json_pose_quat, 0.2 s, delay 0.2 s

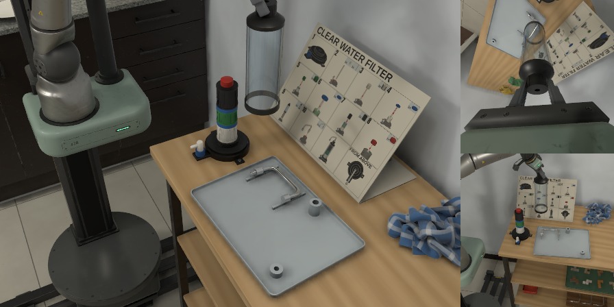R 468 367 469, 35 36 -86, -71 71 0, 41. Base. Camera 1289 -148 906, -67 35 -65, 47 88 0
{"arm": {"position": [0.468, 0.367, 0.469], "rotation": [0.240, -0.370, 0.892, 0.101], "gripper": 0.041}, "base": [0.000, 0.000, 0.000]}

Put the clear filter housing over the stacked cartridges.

{"arm": {"position": [0.370, 0.355, 0.490], "rotation": [0.234, -0.407, 0.876, 0.109], "gripper": 0.033}}
